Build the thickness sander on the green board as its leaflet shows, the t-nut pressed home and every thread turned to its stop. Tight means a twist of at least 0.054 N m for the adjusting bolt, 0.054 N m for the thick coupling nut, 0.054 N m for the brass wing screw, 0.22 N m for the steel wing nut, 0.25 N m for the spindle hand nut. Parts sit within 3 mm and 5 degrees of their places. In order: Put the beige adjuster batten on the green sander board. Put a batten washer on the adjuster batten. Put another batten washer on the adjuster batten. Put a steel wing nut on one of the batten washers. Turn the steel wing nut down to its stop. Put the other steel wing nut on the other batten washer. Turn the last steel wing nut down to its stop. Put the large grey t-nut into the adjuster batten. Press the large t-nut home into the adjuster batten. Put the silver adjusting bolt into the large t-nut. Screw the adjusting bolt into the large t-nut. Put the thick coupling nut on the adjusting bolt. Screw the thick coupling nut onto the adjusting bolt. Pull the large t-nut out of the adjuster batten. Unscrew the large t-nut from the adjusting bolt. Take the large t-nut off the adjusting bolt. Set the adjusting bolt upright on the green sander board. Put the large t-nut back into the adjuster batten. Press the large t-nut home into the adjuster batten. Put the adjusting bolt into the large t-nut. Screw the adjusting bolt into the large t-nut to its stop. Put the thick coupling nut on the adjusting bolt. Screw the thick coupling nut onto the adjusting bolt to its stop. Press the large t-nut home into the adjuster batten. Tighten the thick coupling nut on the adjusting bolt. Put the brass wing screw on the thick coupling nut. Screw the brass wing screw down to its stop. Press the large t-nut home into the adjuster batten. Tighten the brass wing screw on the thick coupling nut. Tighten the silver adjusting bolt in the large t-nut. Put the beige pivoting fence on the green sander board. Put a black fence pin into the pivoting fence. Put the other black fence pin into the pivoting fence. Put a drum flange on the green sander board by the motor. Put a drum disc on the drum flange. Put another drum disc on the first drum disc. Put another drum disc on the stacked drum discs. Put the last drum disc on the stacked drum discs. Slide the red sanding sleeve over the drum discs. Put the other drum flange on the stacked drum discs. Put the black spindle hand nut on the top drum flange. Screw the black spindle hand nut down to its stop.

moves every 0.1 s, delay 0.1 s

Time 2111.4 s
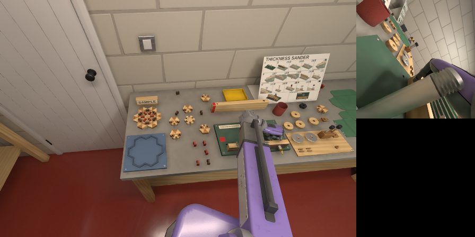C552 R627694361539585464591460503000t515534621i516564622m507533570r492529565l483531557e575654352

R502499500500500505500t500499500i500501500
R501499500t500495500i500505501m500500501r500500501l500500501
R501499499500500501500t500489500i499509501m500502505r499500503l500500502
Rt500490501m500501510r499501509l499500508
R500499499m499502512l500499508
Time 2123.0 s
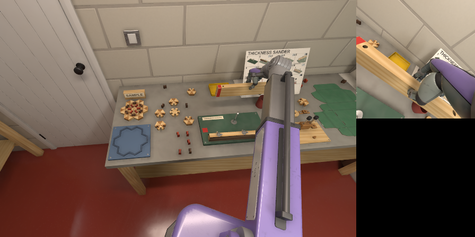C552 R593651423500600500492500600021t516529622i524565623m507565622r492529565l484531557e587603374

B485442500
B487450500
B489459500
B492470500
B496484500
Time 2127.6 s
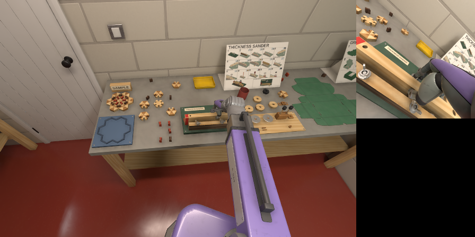C552 R549683397498600498491502600021t516529622i524565623m506565623r492529565l484531557e553629346

R501503497
R501501497
hold
hold
R500498499
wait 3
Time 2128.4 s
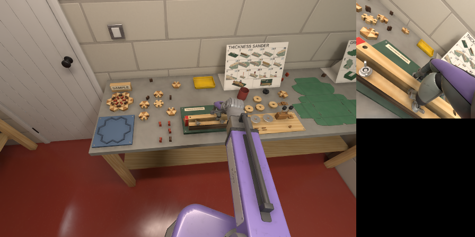C552 R549685397498600498491502600021t516529622i524565623m506565623r492529565l484531557e553631345

R501499499t501511497i499494499m500496499r500500499l500500501
Rt499500500i500499500m500499500r500499500l501500500
Rt500499500i500501500m500501500r499500500l501500500
Rr500500499l501500500
Rt500500499i500501500m500501500r500501500l499500500
Ri500501500m500501500l500500501
Rt500496500i500505500m500505500
Rt500493500i500508500m500507500r499501504l500500506
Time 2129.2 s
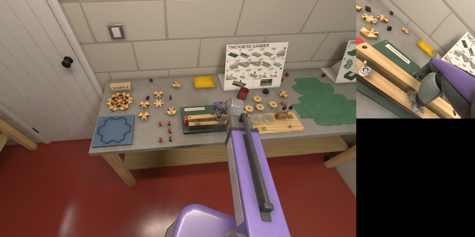C552 R549685397498600498491502600025t515526622i524567623m506567623r492529566l483531557e553631346

Rt500495500i500507500m500505500r499501506l499500505
Rt500498500i500503499l499501509
Rr500501503l500500505
Rt500501500i499499499r500501503l500501503
Rr500501503l500501502
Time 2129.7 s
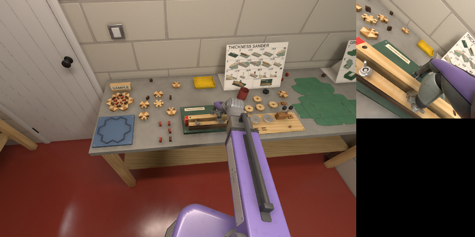C552 R549685397498600498491502600037t515521622i524574623m506573623r492530573l482531565e553631346

Rr500501503l500501502
Rr500501503l500501502
Rr500500503l500501504
hold
Rl500500503
Rl500500501
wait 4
R501493499
R501486499t500506499i500498500m500497499r500500498
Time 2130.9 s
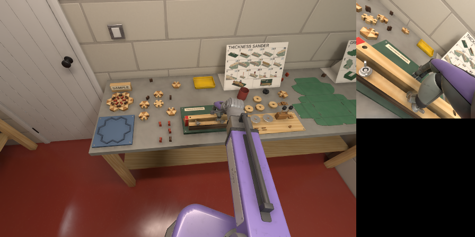C552 R549685397498600498491502600036t515522622i523573623m506573623r492531579l482533570e553631346

R501482499t500502500i500499500m500498500r500500499
R503480499t500503500i500499500m500498500
R516479501t500508498i500495499m500495499r500499497l501499498
R532481502t500499500i500499500m500500501r499500500l500500501
R548484504m500501500
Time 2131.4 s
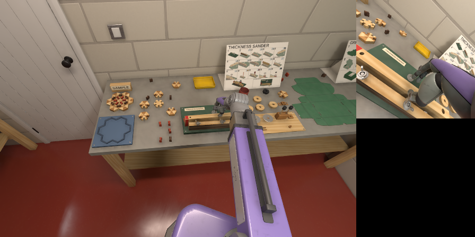C552 R553676397498600498491502600025t515529621i523570622m506569622r492531577l482532569e555624346

R556489504r500500501
R560491505501501499500m500501500
R561493505
R562494505l501500500
R561495505
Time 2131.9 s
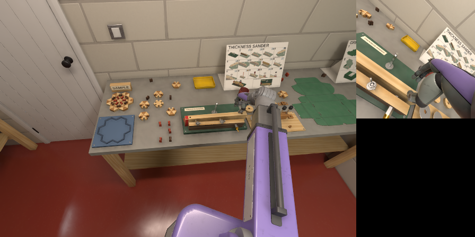C552 R581671400499600499491501600032t515524622i523571623m506571623r491531578l481532571e577620349

R560495506
R561495505
R562496505501500499500
R561496505
R561496505
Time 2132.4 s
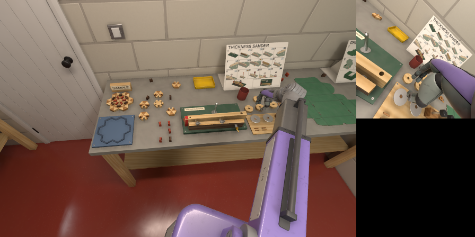C552 R612669403499600499491500600032t515524622i523571623m506571623r492531578l482532570e603619353

R560497505
R561499505
R560501505
R550507504
R537512503501501499500
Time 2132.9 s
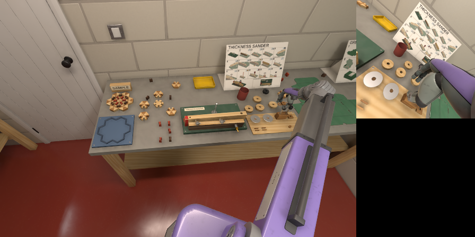C552 R642669406499600500491500600032t515524622i523571623m506571623r492531578l482532570e631618358

R520509501
R508503499
R500499499500500499500
R499499499
hold
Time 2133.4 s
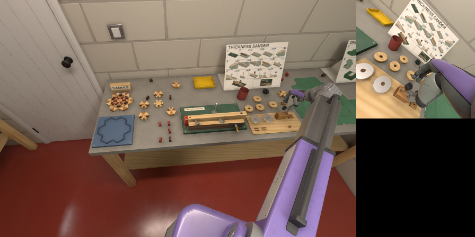C552 R649672406500600500492500600032t515524622i523571623m506571623r492531578l482532570e640621359

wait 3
R499499499
hold
R499499499
hold
hold
R499503499
R499507500
R499510500
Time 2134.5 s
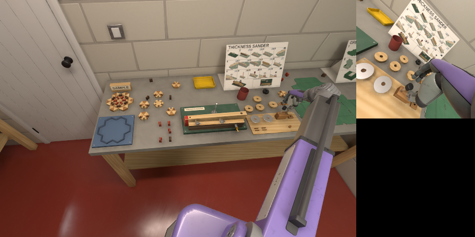C552 R649673407500600500492500600032t515524622i523571623m506571623r492531578l482532570e639622359

R499510500
R500509499
R500507499
R500504499
hold
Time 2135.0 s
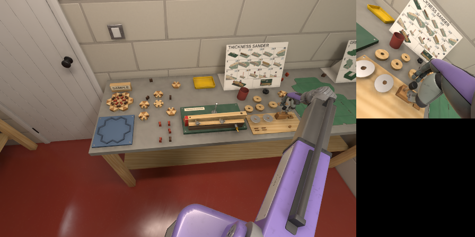C552 R649678407500600500492500600032t515524622i523571623m506571623r492531578l482532570e639626360

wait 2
Rt500503500i500497500m500496500
Rt500505500i500496500m500495500
Ri500496500m500495500
Rt500504500i500495500m500495500
Rt500504500i500495500m500495500
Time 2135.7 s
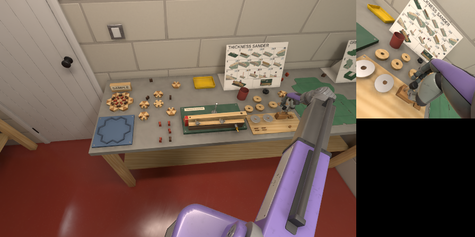C552 R649679407500600500492500600024t515528622i523567623m506566623r492531578l482532570e639627360

Ri500495500m500495500
Rt500504500i500495499m500495500
Rt500499500i500495499
Rm500500499
Ri500499500
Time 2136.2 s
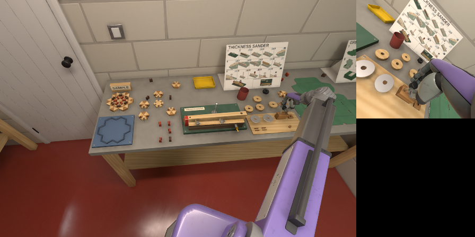C552 R649678407500600500492500600014t515531622i523560622m506561624r492531578l482532570e639627360

hold
Ri500498500
Ri500496499
Ri500496499m500501500
Rt500505499i500499500m500499500
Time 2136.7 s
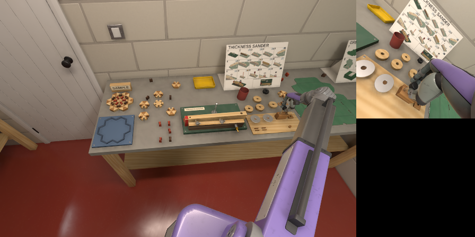C552 R649679407500600500492500600015t515529622i524557622m506561622r492531578l482532570e639627360

Rt501510497i499499500m500497499r500499497l501500498
Rm500496499r500499496l502499496
Rt501509497i499496499m500495498r500499496
Rt500510497i499495499m499494498r500499496l502499496
Rt501511496i499494498m499493497r500499496l501499496
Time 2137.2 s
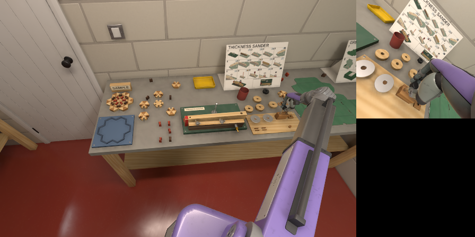C552 R649679407500600500492500600012t516532621i523557622m507561623r492530575l483531566e639627360

Rt501512496r500499496l501499496
Rt501513496i499494498m500493497r500499496l501499496
Rr500499496l501500497
Rt501513496m500492497r500499496
Rr500499496l500500498
Rt501514495r500500496l500500498
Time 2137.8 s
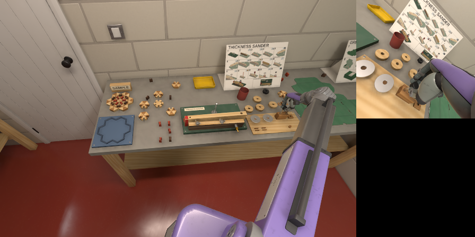C552 R649679407500600500492500600010t515533621i523556621m506561623r492528568l484530559e639627360

Ri499494498l500501499
Rr500500497l500501499
Rt501515495m500491496r500500497
hold
Ri499494498r500501498
Rt500508497i499497499m500495498r500500499
Rt500500499i499500500m499500500r500500501
Rt500499500i500501500
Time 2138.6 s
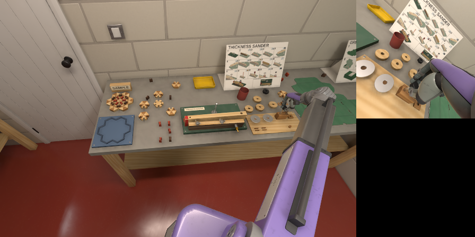C552 R649679407500600500492500600010t515533622i524556621m506561623r492528565l483531557e639627360

Rm500501500
Rt500499500i500501500
Ri500502500m501502500
Rt500495500i500506501m500506500l500500501
Ri500509501r500500503l500500502
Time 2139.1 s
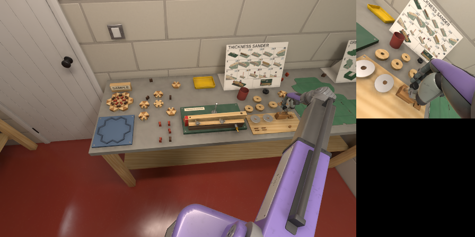C552 R649679407500600500492500600015t515531622i524558621m506563623r492528566l483531557e639627360

Ri500508501r499502506l499500509
Rr499502507l500500506
Ri500502500l500500506
Ri500502500r500501503l500501506
Rr500501503
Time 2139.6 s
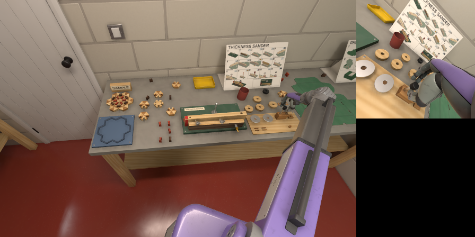C552 R649679407500600500492500600027t515526622i524568623m506569623r492530573l482531564e639627360

Rr500501503l500502504
Rr500501502l500501502
Rl500501502
R501499499500499500500
R502498499
hold
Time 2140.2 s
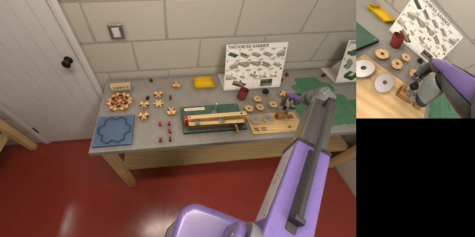C552 R649679407500600500491500600028t515526622i524569623m506569623r492532578l482532570e639627360

hold
hold
Rt500503500i500499500m500496500
Rt500504500i500497500m500495500
Rt500504500m500495500
Rt500504500i500497500m500495500
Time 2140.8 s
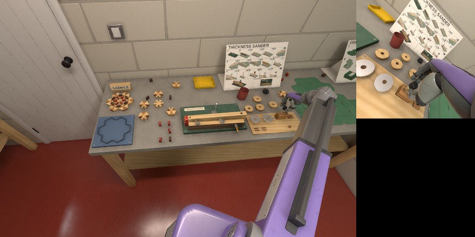C552 R649678407500600500491500600022t515529622i524567623m506565623r492532578l482532570e640627360

Rt500503500i500497500m500495500
Rt500503500i500497500m500495500
Rt500499500i500497500m501500500
Ri500497500
Ri500497500m500500499
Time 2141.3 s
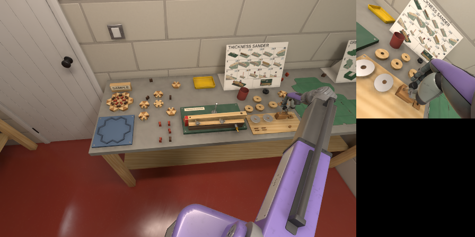C552 R649678407500600500491500600016t515530622i524563623m506561624r492532578l482532570e640627360

Ri500497499
Ri500496499
Ri500498500
Ri500500501
Rt500503500i500504501m500499500
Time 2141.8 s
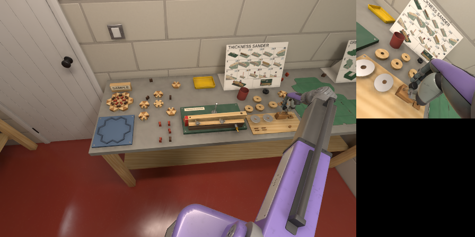C552 R649678407500600500491500600015t515529622i524559622m506561623r492532578l482532570e640627360

Rt500508498i499501500m500497499r500499498l501500499
Rt500509498m500496499r500499496l501499496
Rt500508498i500497499m500494498l502499496
Rt500508498m500493498r500499496l502499496
Rt500509497i500496499m499492497r500499496l501500496
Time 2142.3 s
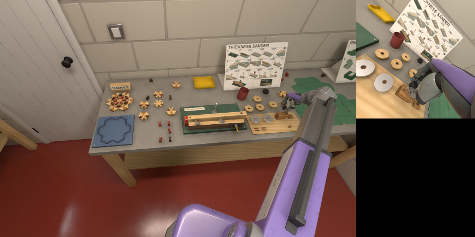C552 R649678407500600500491500600013t515533622i524561622m506561623r492531575l483531566e640627360

Rt501512496i499496499m499492497r500499496l501499496
Rr500499496l501499496
Ri499496499m500491496r500499496l501500496
R500496499r500499496
R500492499r500499496l500500498
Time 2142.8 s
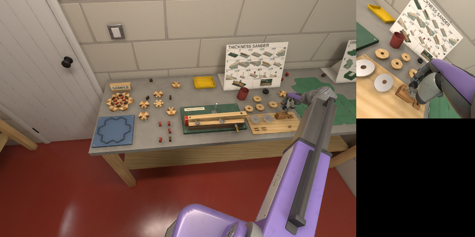C552 R649678407500600500491500600012t516533622i523560622m506560623r492529569l484530560e640627360

R500486498r500500496l500500498
R500482498
R500477499r500500496
R500475499
R500476499
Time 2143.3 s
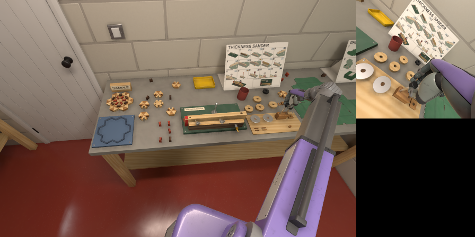C552 R649671407500600500491500600012t516533622i523560622m506560623r492529565l483531557e640621360

R498477499
R488475498
R476472497
R461472495
R451475494t500513495
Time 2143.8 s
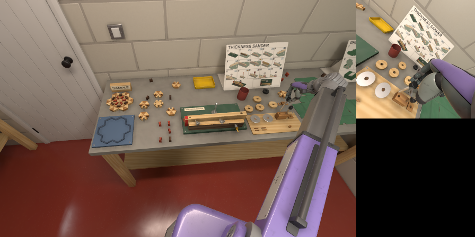C552 R643658406500600500491500600012t516533622i523560622m506560623r492529564l483531556e635610359

R446479493t500515495i499495499m499490496
R444482493t500517493i499494498m499489495
R444485493t500516494
R443487493
R444489493i499494499
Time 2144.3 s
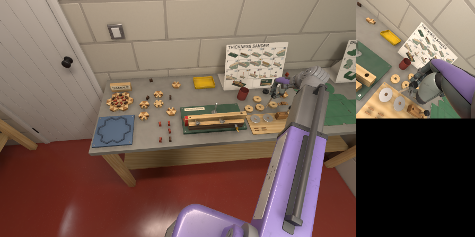C552 R616649403500600500491500600011t516534621i523560622m506560623r492529564l483531556e612602355

R444490493
R443492493
R443493493
R443495493
R443496493
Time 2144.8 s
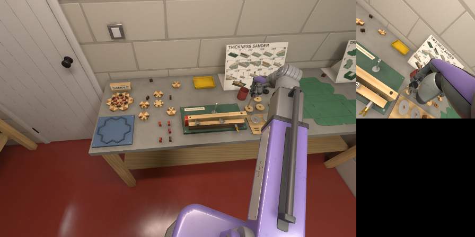C552 R587645400500600500491500600011t516534621i523559622m506560623r492529564l483531556e587599350

R443497493
R443497493
R443498493
R442499492
R443501492
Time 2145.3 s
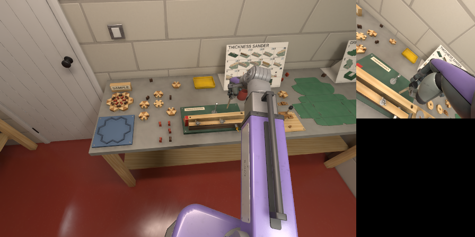C552 R558644398500600500491500600011t516534621i523559622m506560623r492529564l483531556e562598346

R442502493
R443504493
R443506493
R445509493
R446511494t499516494
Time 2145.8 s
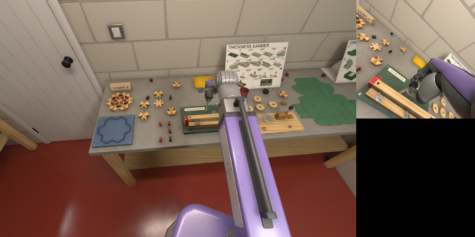C552 R529647395501600500491500600011t516534621i523559622m506560623r492529564l483531556e539600343

R455515494
R467517495
R483512497
hold
R500499499
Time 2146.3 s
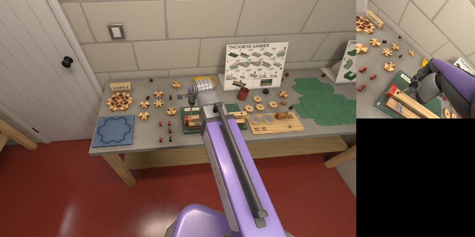C552 R511654393500600500491500600011t515534622i523559622m505560623r492529564l483531556e523606341

R501499499
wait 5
R502499499
hold
hold
hold
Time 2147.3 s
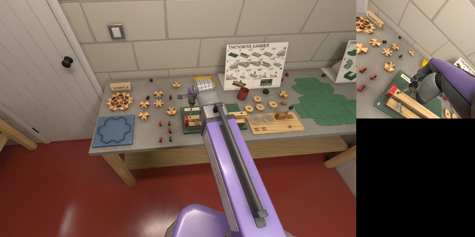C552 R511654393500600500491500600011t515534622i523559622m505560623r492529564l483531556e523606341

R501502500501500500500
R502506500502500501500
R502508499
R501508499
R501507499
